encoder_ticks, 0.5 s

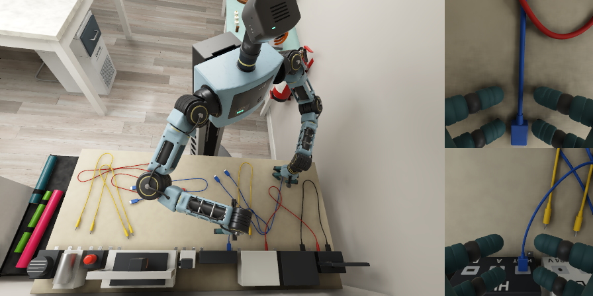R joints 32 57 -39 107 63 -96 -17, 439 -300 101, 0 0 -100, 61 79 0, 26, tips 19 -21 109, 19 21 109, -19 21 109, -19 -21 109. L joints 39 30 -68 96 47 -87 92, 418 106 -8, 0 0 -100, -82 -57 0, 25, tips 19 20 108, 19 -21 108, -19 -21 108, -19 20 108. Torso joints 795. Base. Camera 423 -469 984, -29 37 -88, 60 79 13
2412,2695,1603,3268,2765,959,1856,26,19,-21,109,19,21,109,-19,21,109,-19,-21,109,2496,2394,1279,3140,2585,1058,3098,25,19,20,108,19,-21,108,-19,-21,108,-19,20,108,795,0,0,2048

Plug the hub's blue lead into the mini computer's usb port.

2415,2692,1602,3264,2766,956,1855,26,19,-21,109,19,21,109,-19,21,109,-19,-21,109,2494,2392,1277,3132,2584,1063,3095,13,19,13,109,19,-14,109,-19,-14,109,-19,14,109,794,0,0,2048
